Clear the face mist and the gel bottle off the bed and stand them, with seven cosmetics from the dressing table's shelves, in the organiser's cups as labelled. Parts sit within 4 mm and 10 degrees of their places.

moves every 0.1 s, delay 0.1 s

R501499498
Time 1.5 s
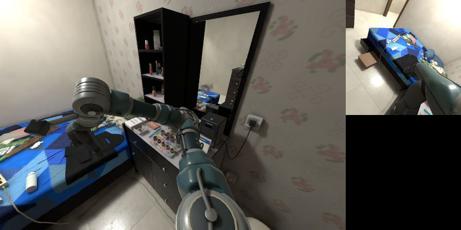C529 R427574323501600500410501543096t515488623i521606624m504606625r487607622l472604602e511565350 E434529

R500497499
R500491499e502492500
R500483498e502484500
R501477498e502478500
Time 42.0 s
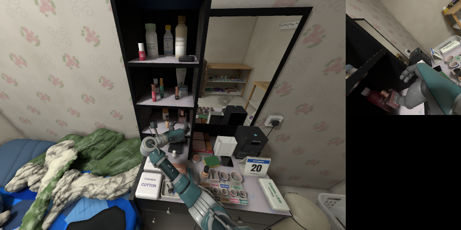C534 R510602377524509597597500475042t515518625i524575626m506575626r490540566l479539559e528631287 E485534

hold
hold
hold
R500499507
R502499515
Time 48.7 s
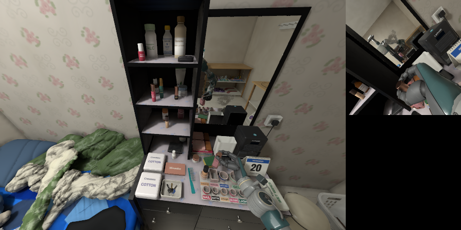C534 R560630343421508561561500579019t515532624i524564626m506566624r490542556l478542551e591619213 E485534

R502524496500474499500e517493526
R497526497500478499500e517493530
R495524498500486500500e511496524
R496519499500493500500e505498516
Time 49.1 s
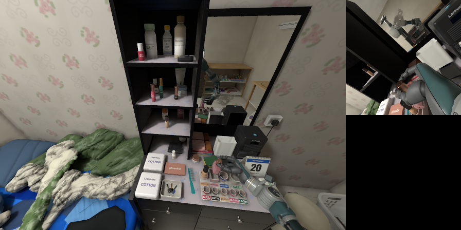C534 R560640340405508531531500595019t515532624i524564626m506566624r490542556l478542551e597617222 E485534

R497510499t502516495
R499502499
hold
R499500499
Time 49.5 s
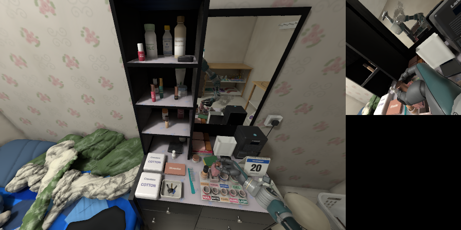C534 R560645340404508527527500596019t515532624i524564626m506566624r490542556l478542551e598617226 E485534

hold
hold
R499499500
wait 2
R499500500500500499500
R499502500497500498500
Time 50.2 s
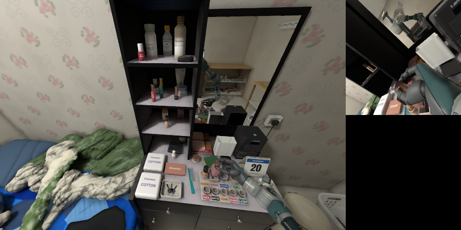C534 R560645340404508527527500596019t514532624i524564626m506566624r490542556l478542551e598617226 E485534

R499503500495501497500
hold
hold
R499499499
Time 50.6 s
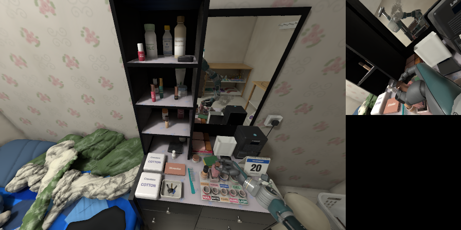C534 R560646340405512527528503596019t514532624i524564626m506567624r490542556l478542551e601614227 E485534

hold
hold
hold
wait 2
R499500499499499500500
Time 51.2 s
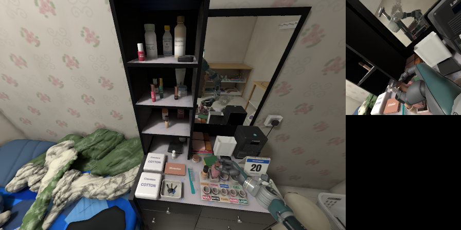C534 R560646340405512527528503596019t514532624i524564626m506567624r490542556l478542551e600614226 E485534

R500501499
R500503499
R499504499500500499500
R498505499
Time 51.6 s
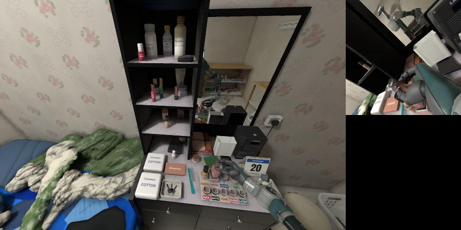C534 R560647340404513527527504596019t514532624i524564626m506567624r490542556l478542551e601614227 E485534

R499505499
R499505499
R499505499
R499505499
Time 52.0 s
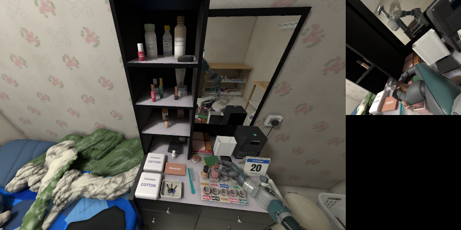C534 R560650340404513527527504596019t514532624i524564626m506567624r490542556l478542551e600615227 E485534

R499505500
R500505500
R500505500
R499504499
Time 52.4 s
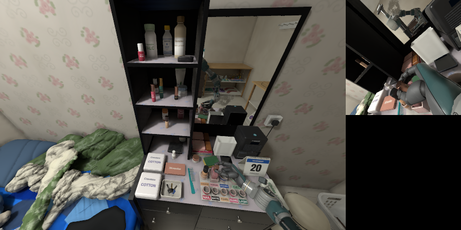C534 R560652340405513527527504596019t514532624i524564626m506567624r490542556l478542551e599616228 E485534

R499504499
R499505499t502515496i499490497
R499506499
R499505499
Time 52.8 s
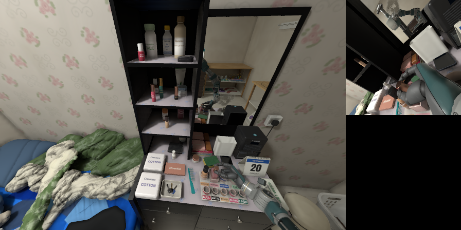C534 R560655340404513526527504596019t514531624i524564626m506567624r490542556l478542551e598618228 E485534

R499504500
R500504500
R500499499
hold
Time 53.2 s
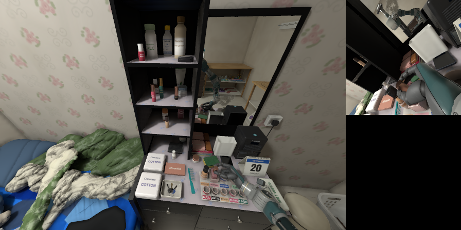C534 R560656340404513527527504596019t515532624i524564626m506567624r490542556l478542551e597619229 E485534

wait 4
Rt502511497i499493498m500495499
Rt501504499i500498499m500498499
Rt500499500i500501500m500501500
Rt500499500i500501500m500501500
Rt500498500i500502500m500502500
Rt500498500i500502500m500502500
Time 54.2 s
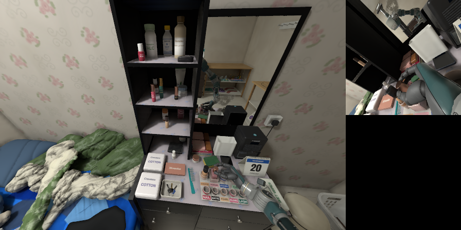C534 R560656340405513527527504596023t514530625i524566626m506568625r490542556l478542551e597618229 E485534

Rt500493500i500506500m500506500r500499502l500499501
Rt500491500i499508500m500508501r500497503l500500503
Ri499507499r500498506l500499504
Ri499502500m500502501r500499504l501497504
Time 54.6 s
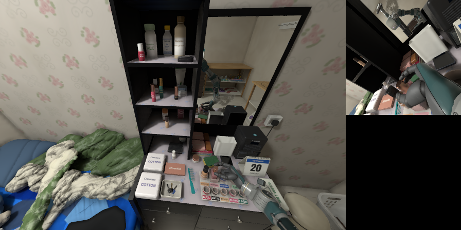C534 R560656340405513527527504596037t514522625i524573626m506575625r490540558l478541553e597618229 E485534

Ri500499500m500498500r500500503l501498505
Rt501500500m500497500r500501504
hold
Rl500500502
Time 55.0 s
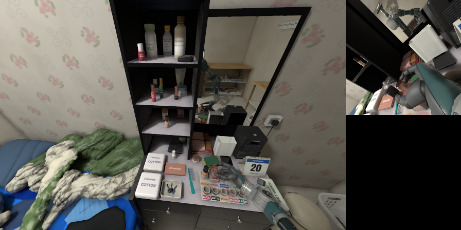C534 R560656340405513527527504596039t515520625i524574626m506574626r490540563l479539558e597618229 E485534

Rr500500502
hold
Re507493505
Re514485509
Re517482511
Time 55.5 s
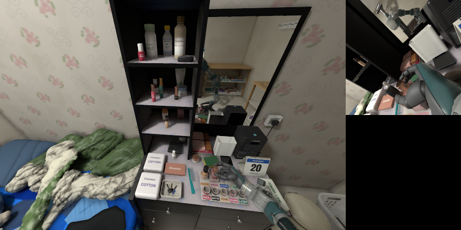C534 R560656340404513527527504596038t515520625i524573626m506574626r490541566l478539560e599617229 E485534

Re516482511
Re514483512
Re513483513
Re512483514
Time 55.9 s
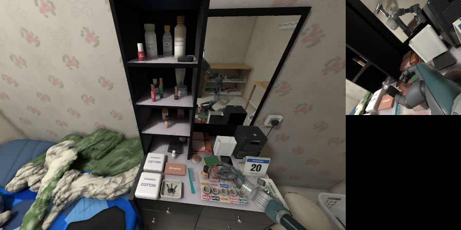C534 R560656340405513527527504596038t515520625i524573626m506574626r490541566l478539560e605609234 E485534

Re511482515
R500499499e510482515
R507496497e509484510
R515492495
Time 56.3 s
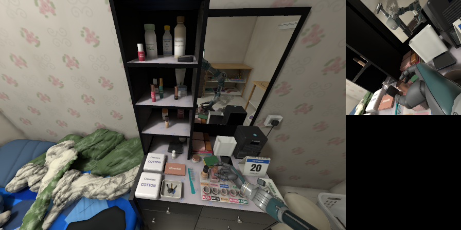C534 R560656340405513527527504596038t515520625i524573626m506574626r490541566l478539560e610602240 E485534

R523487493
R527483491
R528481491
R526478492
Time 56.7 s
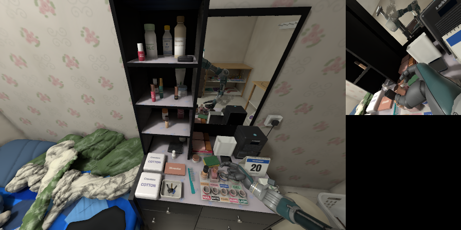C534 R569651337405514527528504596038t515520625i524573626m506574626r490541566l478539560e614593239 E485534

R518471496500501500500
R506465501500502499500e505481487
R489459507500504499500e501492479
R475453511500505498500e500494479
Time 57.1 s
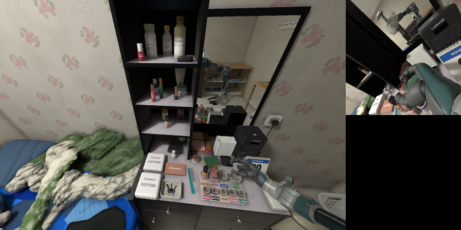C534 R577639336405515528529504596038t515520625i524573626m506574626r490541566l478539560e618582235 E485534

R464451513500506497500
R458453514500506496500
R455455514500506497500
R453456513500507497500
